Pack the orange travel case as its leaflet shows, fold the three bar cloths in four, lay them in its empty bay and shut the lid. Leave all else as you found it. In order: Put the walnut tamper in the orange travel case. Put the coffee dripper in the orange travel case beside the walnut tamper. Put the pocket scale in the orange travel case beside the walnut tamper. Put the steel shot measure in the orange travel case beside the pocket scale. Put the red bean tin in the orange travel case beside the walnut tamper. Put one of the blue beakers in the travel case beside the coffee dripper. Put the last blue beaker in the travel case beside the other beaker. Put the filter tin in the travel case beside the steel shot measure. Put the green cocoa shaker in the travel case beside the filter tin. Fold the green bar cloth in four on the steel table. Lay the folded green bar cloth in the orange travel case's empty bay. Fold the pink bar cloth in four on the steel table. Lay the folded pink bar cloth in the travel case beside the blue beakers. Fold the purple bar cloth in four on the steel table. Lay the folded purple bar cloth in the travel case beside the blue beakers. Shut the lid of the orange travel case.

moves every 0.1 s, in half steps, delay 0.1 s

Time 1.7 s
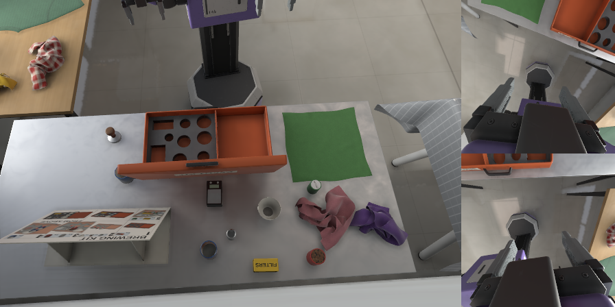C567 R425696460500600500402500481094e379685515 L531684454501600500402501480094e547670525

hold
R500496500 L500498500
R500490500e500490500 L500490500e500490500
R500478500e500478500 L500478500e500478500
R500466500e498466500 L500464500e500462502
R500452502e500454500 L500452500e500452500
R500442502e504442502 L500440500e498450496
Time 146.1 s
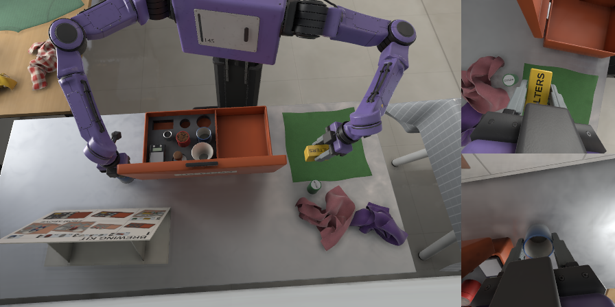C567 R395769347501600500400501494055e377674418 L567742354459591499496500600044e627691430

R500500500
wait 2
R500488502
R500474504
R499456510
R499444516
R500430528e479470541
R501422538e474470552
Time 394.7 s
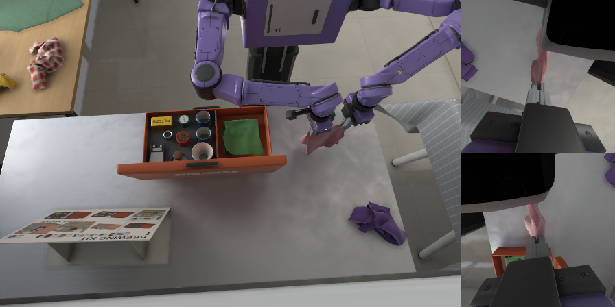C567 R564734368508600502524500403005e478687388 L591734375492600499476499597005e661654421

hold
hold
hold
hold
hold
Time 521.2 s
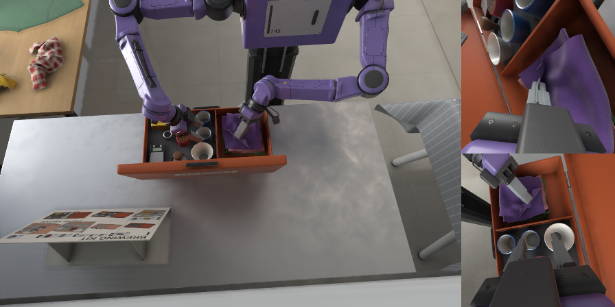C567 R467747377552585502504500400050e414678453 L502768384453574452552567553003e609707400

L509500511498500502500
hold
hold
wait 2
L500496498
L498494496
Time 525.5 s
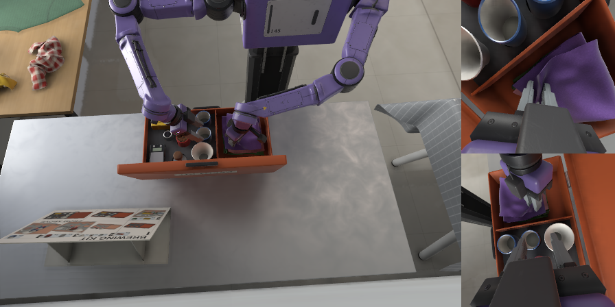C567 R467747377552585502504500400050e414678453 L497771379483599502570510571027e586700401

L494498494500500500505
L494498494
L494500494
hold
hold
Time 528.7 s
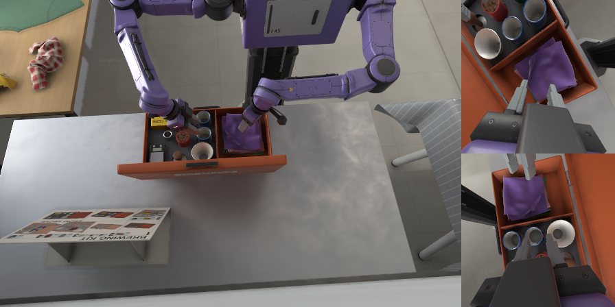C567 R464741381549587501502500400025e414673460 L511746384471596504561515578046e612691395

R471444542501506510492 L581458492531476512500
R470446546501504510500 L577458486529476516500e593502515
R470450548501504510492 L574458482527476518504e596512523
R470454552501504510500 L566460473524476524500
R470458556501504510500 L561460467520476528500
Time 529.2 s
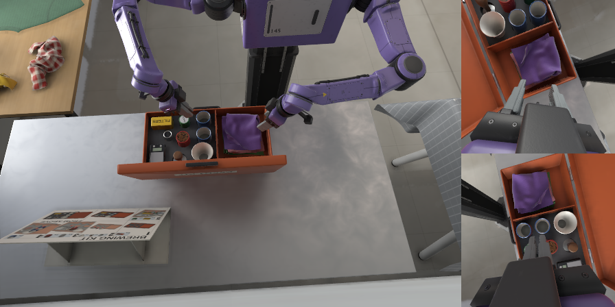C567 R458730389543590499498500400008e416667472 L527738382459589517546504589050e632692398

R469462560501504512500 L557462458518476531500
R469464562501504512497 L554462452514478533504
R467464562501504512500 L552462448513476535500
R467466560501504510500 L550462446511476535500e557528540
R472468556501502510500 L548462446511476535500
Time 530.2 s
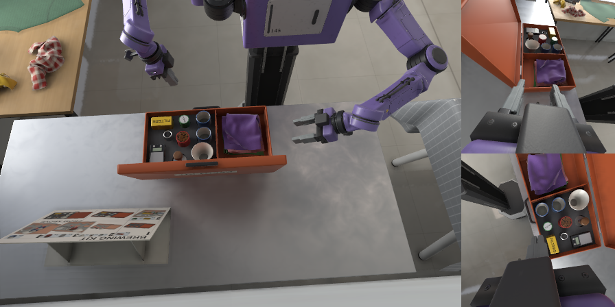C567 R447717410530595497493499400001e426659495 L546722362418555512514499599054e653701413

L499476428519480536500e478536500
L492480425521482536500e465536491
L486480423523482536500e457532487
L486482423521482534500e455528485
L485482431520482530500e457526487
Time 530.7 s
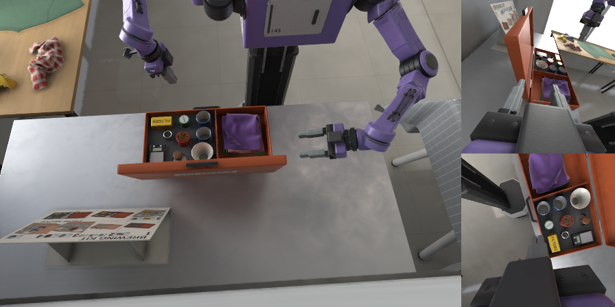C567 R447716411530595498494500400001e426659495 L546717347405532506502486599054e646708411

L489484439518484525500
L492488453514488521500
L495492463511490517500
hold
hold
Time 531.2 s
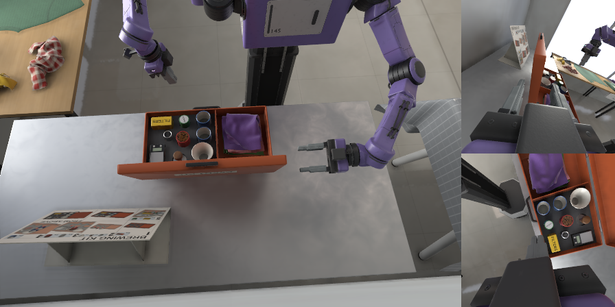C567 R446716411530595498494500400001e426659495 L544715336401515500496475597054e640711409

hold
hold
L496500500
L490500499
L480502500
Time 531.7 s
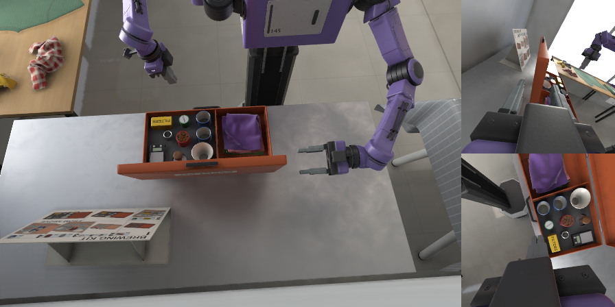C567 R447716411530595498494500400001e426659495 L543714335401514499495475597054e639711409

L474502502
L466504501
L460504503
L454506502
L454506502500500500492
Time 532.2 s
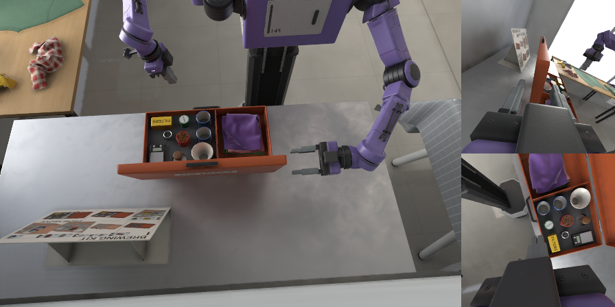C567 R447716411530595498494500400001e426659495 L536715335401514499496475597054e636711407

L458506503
L466506501500500500492
L472504502
L480502502500500500496
L488500501
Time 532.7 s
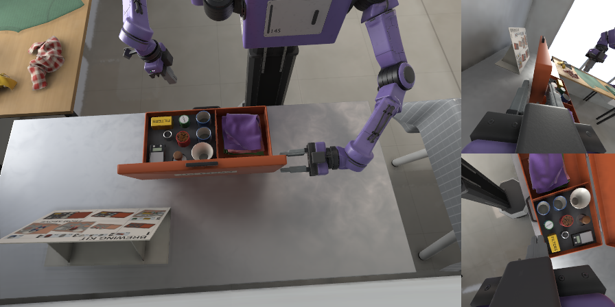C567 R446716411530595498494500400001e426659495 L529716336401514499496475597033e631711405

hold
hold
hold
L501498510494500500500
L501494518488500499500e513512511
L500492528484500499500
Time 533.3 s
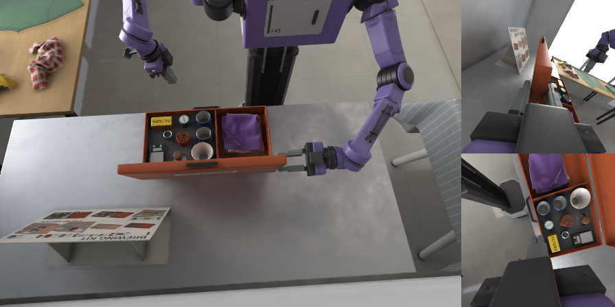C567 R446716411530595498494500400001e426659495 L528716336401514499496476597034e632712406

L499490534482500501500
L499490538478500500500
R500500502 L499492542476500500500
L498492546474500498500
L498494548474500498500
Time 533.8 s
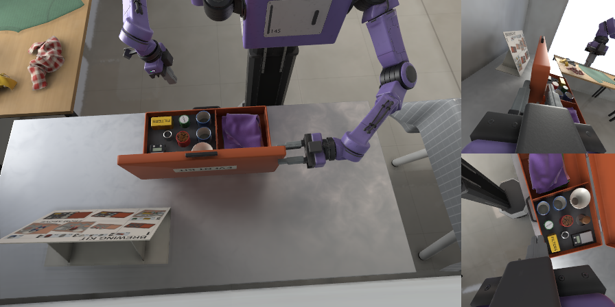C567 R446716411530595498494500400001e426659495 L528714343401514497495490599034e637714409

L498496552472500498500
L498498554470502500500
L498500558468502500500e526520530
L498502558468502500500
L497506560466500499500
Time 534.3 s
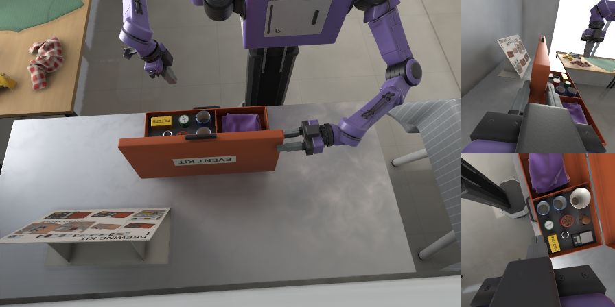C567 R446716411530595498494500400001e426659495 L528714353401515494495511599034e643717415

L499508560466500499500
L499512562464500499500
L499516562464500497500
L497520562462500497500e521522538
L497524562462500497500
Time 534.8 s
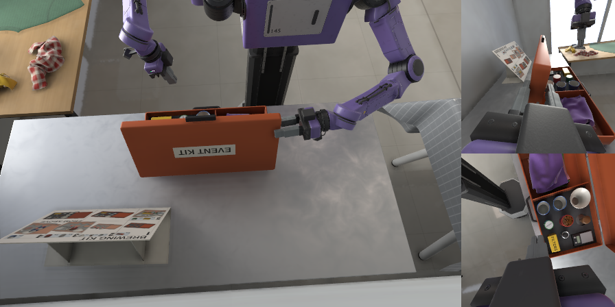C567 R446716411530595498494500400001e426659495 L527716366401514490495535593034e649720422

L497526560462500499500
L497528560464502499500
L498532558464502499500
L498534556464500499500
L498538552464500499500e506528549
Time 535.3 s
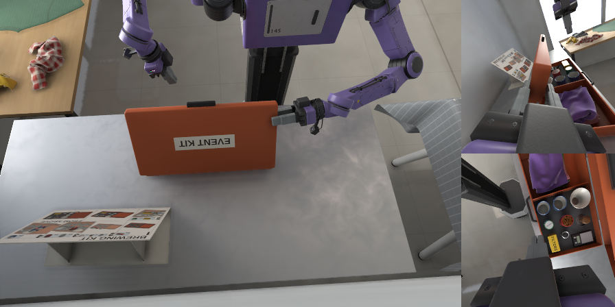C567 R446716411530595498494500400001e426659495 L526722378402512487496559581033e652725431

L498540550464500497500e504530550
L498540546464500497500
L499542542466500497500
L499542538468500500500
L499544536468500500500
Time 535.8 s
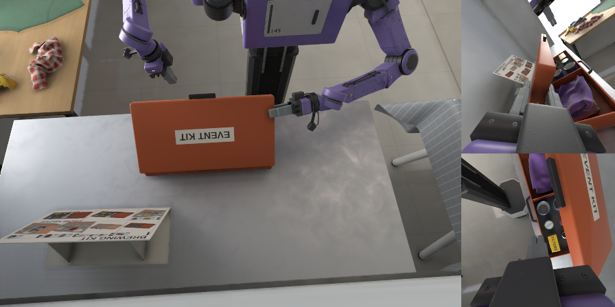C567 R446716411530595498494500400001e426659495 L526730388402510484497577564034e652731441

L500542532470500500500
L500540530472500498500
L500540526474500498500
L500538524474500498500
L500538522476500500500e482526549
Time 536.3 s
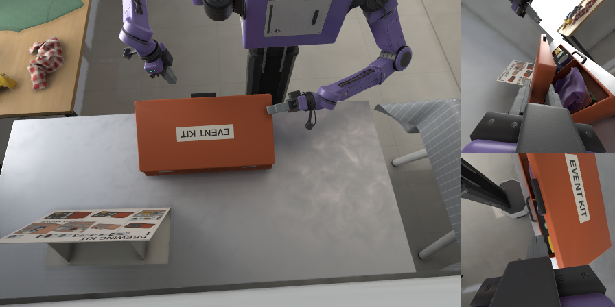C567 R446716411530595498494500400001e426659495 L526738394402507482498589546034e651735450

L501534518478500500500e482524547
L499532516480500500500e481520543
L499526512484500499500e483514535
L499520508488500499500e488510523
hold
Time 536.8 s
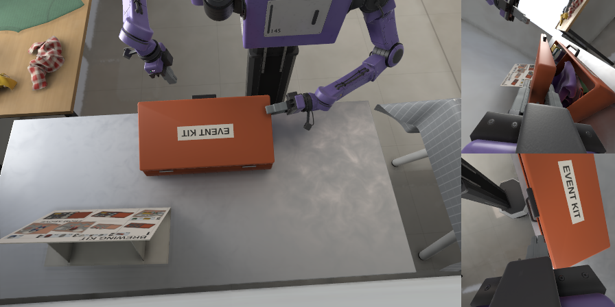C567 R446716411530595498494500400001e426659495 L526745397402505481498595533034e647739458

L500502502
hold
hold
L500502502
L502506504496500498500
L502512504494500496500
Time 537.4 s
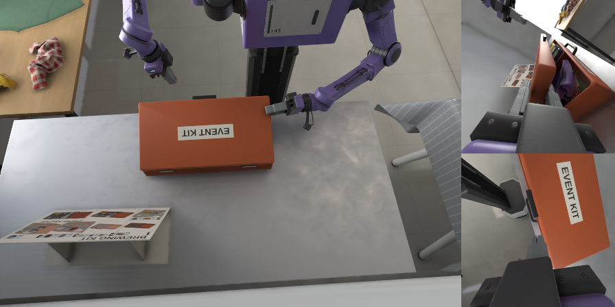C567 R446716411530595498494500400001e426659495 L526746398402504481498595530034e647740459

L502514506492502495500
L502514504492502495500
L502514504492500495500
L504514504492500495500
L504516504492500495500
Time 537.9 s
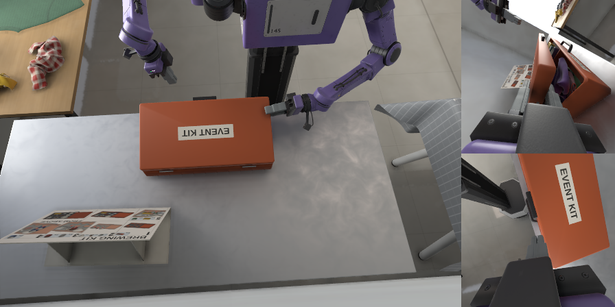C567 R446716411530595498494500400001e426659495 L526749399402507481502597525034e647740459

L504516504492500495500
L504516504492500495500
L504514504492500495500
L504514504492502495500
L504514504492502495500
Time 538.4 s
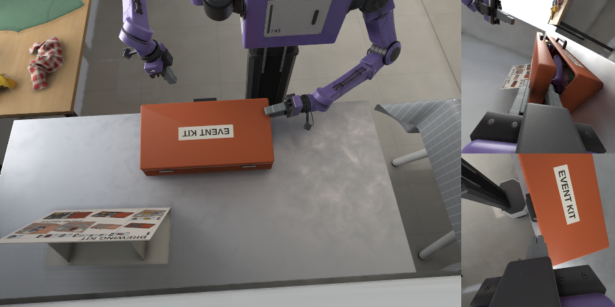C567 R446716411530595498494500400001e426659495 L526752400402509481505598519034e647740460

L504514504490502493500
L504514504490500495500
L504514504492500495500e495504512
L502516504492500497500e493506515
L502514504492502497500
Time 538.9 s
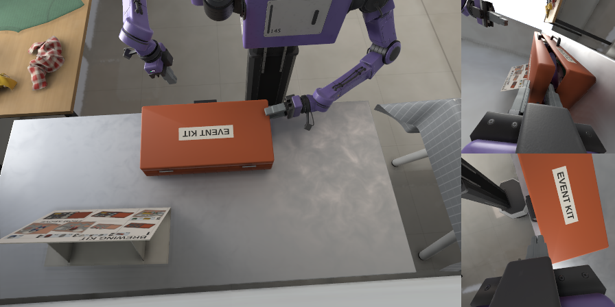C567 R446717411530595498494500400001e426659495 L527755400403511481509599513034e647740462

L502514504492502499500
L502514502494500500500
L500500500500500500500
L500498498502500498500
hold
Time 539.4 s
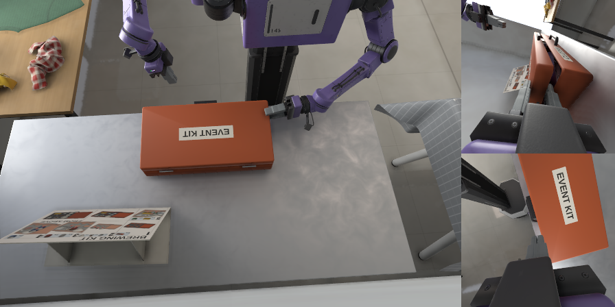C567 R446716411530595498494500400001e426659495 L527756401402510481508599509033e646741463

hold
hold
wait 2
L504500500
L506498500
L510498501
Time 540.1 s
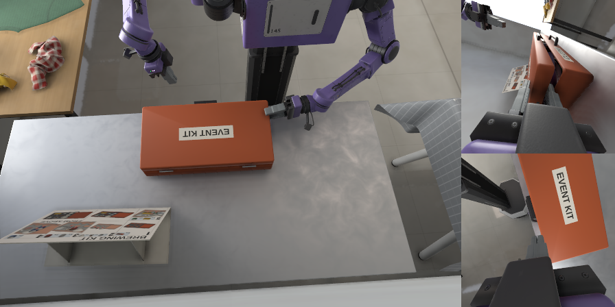C567 R446717411530595498494500400001e426659495 L527756401402511481509599510034e647740462

L512498501
L514498501498500500500
L514498501
L514500501
L514500501
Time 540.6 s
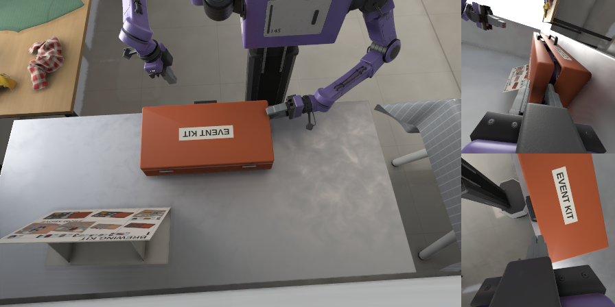C567 R446717411530595498494500400001e426659495 L529756401402511481509599509034e648740463

L514500501
L514500501
L514498501
L512498501
L512500501
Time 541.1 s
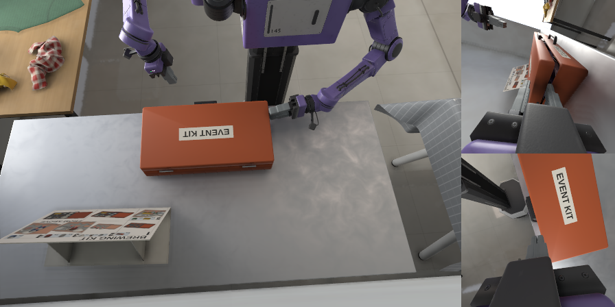C567 R447716411530595498494500400001e426659495 L531755401402511481509599509033e650738464

L514500499
L514500499
L516500501
L516498501
L516498501
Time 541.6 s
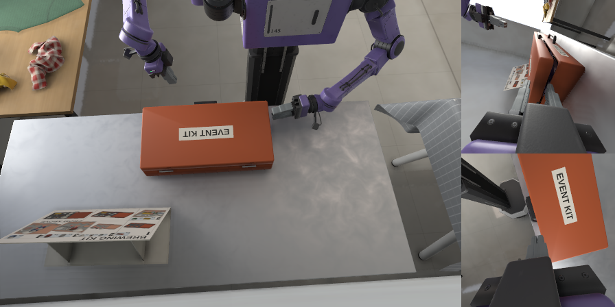C567 R446716411530595498494500400001e426659495 L534755401402511481509599509033e651737466

L514496501
L514496501
L514496501
L516496501
L516496501
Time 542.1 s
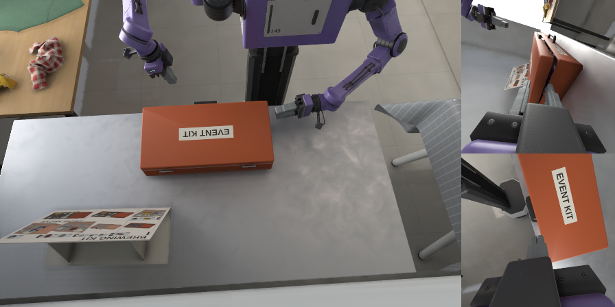C567 R446716411530595498494500400001e426659495 L537755401402511481509599509033e653736467

L514496501
L512496501
L508498501
Le500500506
hold
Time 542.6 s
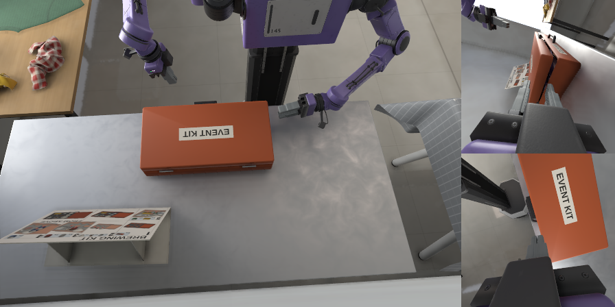C567 R446716411530595498494500400001e426659495 L540754401402511481509599509033e655735468

hold
hold
R502508498500500502500
R506518496500500504500
R512534495500500506500
R517548491501500508500
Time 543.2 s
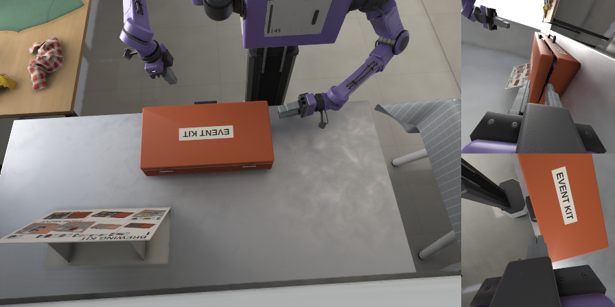C567 R447718410529596498494500400001e426659495 L540754401402511481509599509033e655735468

R521562490501500510500
R523572486501500514500
R525580486501500514500
R527584486501500514500
R527584488501500512500
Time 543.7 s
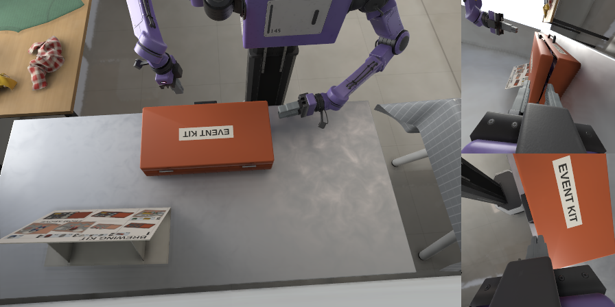C567 R451732408521598499494500400001e422661488 L540754401402511481509599509033e655735468

R527582488499500510500
R523576492499500508500
R521566494
R514550495500500504500
R510536497
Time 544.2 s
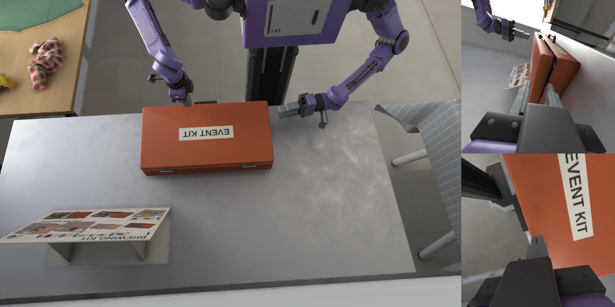C567 R456748406515599499494500400001e418665479 L540754401402511481509599509033e655735468

R506522498
hold
hold
hold
hold
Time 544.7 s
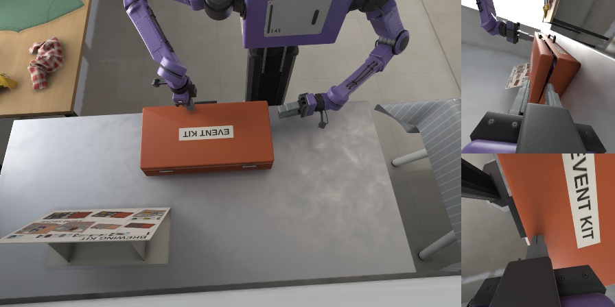C567 R457752406514599499494500400001e417666477 L540754401402511481509599509033e655735468

R500502500
R500506500
R500510500
R500510500
R500512500
R500512500
R500514500
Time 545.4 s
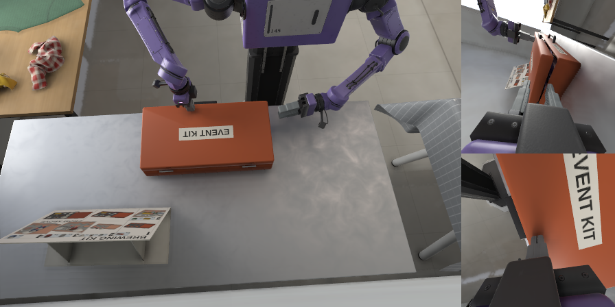C567 R457753406514599499494500400001e417666476 L540754402402511481509599509033e655735468

hold
hold
hold
R500506498
R500504500
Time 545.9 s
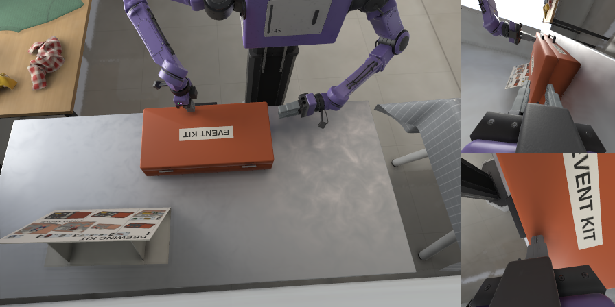C567 R457755406514599499494500400001e416666475 L539754401402511481509599509033e655735468

R502506502
R500508502
R500510500
R500514500
hold
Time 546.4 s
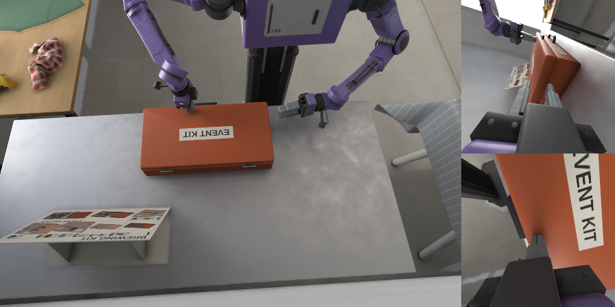C567 R457755406514599499494500400001e416666475 L540754402402511481509599509033e655735468

R500512500
R500510500
hold
hold
hold
R498502500500500498515 L504492498500500500505
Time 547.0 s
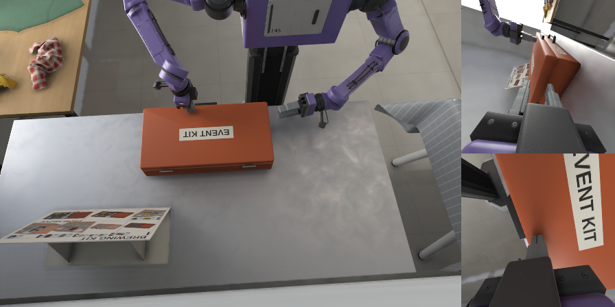C567 R457755406513599499494500400001e416667475 L540754402402511481509599509033e655735468

R496492500500500498530 L510484497502500500513
R492478501 L520470498502500498500
R488460503500500498514 L526460498504500496509
R484442505 L536450501509502493500
R480432504500500496512 L540444499513502491508
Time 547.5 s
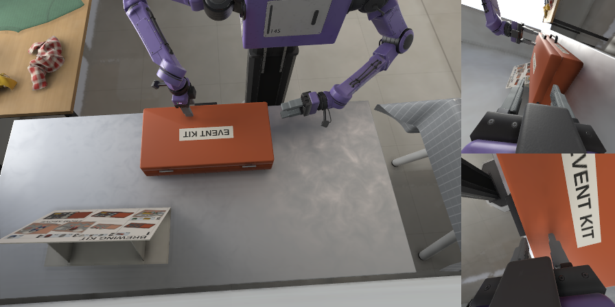C567 R456752406515599499494500400043e418665479 L543749401403512481510599511055e660730466

R475428506 L542442499517502487500e566418453
R469430508500500494513 L540444497521502484508e566404445
R465432511501500492500 L538446499523502482500e561396442
R461432513501500490512 L540446499524504480509e550398452
R461432513501500490500 L540446501526504480500e541404463
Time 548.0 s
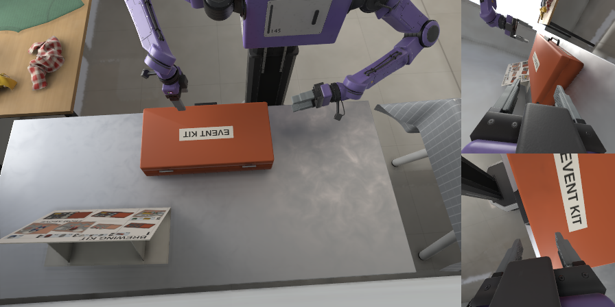C567 R450737407518598499494500400079e421662488 L551738401404525485521595524081e673711456

R461434513501500492500 L540448501526504480500e532414474
R465440511501498492500 L534452501523504484500e523430484
R469448510499500492500 L530460500519504485500e515448491
R477460506 L522468500515502489500e508468497
R482470505500500496500 L518476499513502491500e506478498
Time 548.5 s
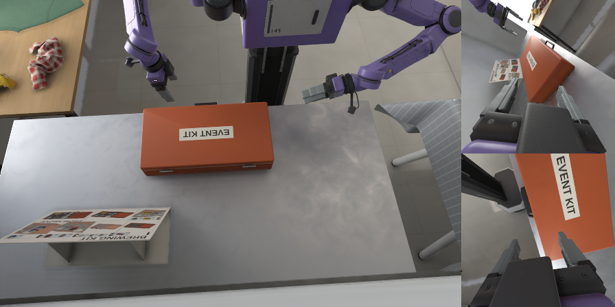C567 R443725410524597499494500400080e425660494 L559729401408539493533586538080e678697453

R490482503
L506494500
hold
hold
hold
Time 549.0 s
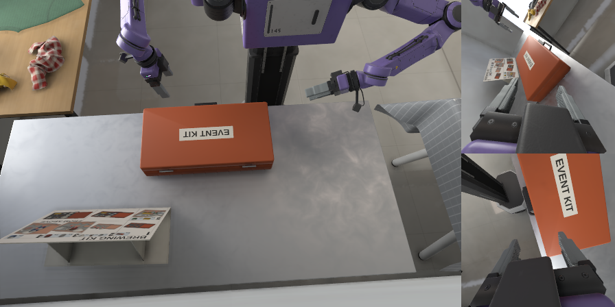C567 R441722410525597499494500400080e425660494 L561726402409542495536583542080e679695453

hold
hold
hold
hold
hold
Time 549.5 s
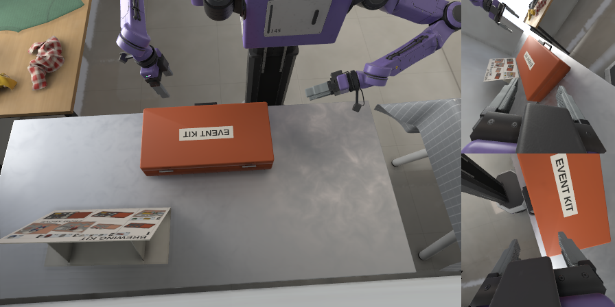C567 R441722410525597499494501400080e425660494 L561726402409542495536583542080e679695453

hold
hold
hold
hold
hold
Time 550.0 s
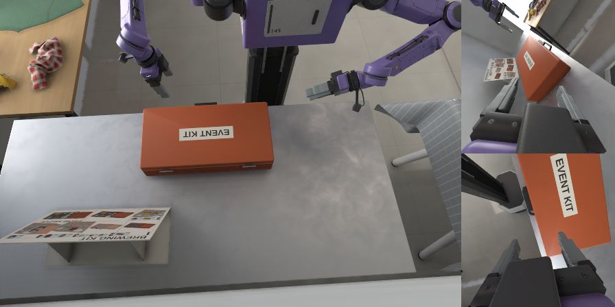C567 R441722410525597499494501400080e425660494 L561726402409542495536583542080e679695453

done
